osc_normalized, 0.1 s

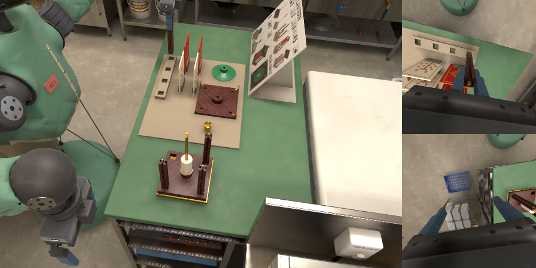R 492 -627 277, 0 0 -100, 0 100 0, 110. L 553 221 187, 0 0 -100, 5 100 0, 20. Base. Camera 718 -836 896, -1 61 -80, 100 7 4

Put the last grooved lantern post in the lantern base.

[-0.002, -0.002, 0.000, 0.000, 0.000, 0.000, -1.00, -0.002, 0.002, 0.156, 0.000, 0.000, 0.000, 1.00, 0.000, 0.000, 0.000]
